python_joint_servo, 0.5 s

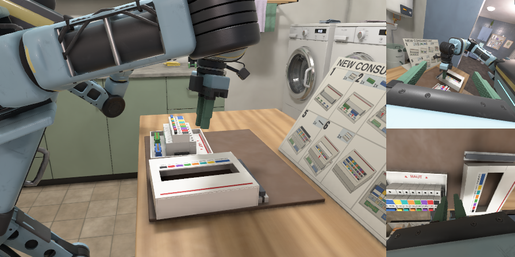R joints 134 31 -103 103 -69 88 65, 451 -127 119, -18 -4 -98, 7 -100 3, 16. L joints 66 26 5 134 -83 78 -1, 402 131 342, 25 -97 -7, -96 -25 7, 110. Torso joints 397. Base. Camera 182 -755 344, 34 88 -33, 93 -36 -1
right.servo_j([2.334, 0.534, -1.794, 1.801, -1.198, 1.541, 1.142])
right.gripper.move(0.016)
left.servo_j([1.161, 0.447, 0.080, 2.341, -1.456, 1.358, -0.010])
left.gripper.move(0.110)
torso.move(0.397)
base.move(0.000, 0.000, 0.000)

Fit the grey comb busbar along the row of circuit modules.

right.servo_j([2.364, 0.622, -1.879, 1.809, -1.252, 1.406, 1.792])
left.servo_j([1.164, 0.447, 0.079, 2.341, -1.456, 1.358, -0.008])
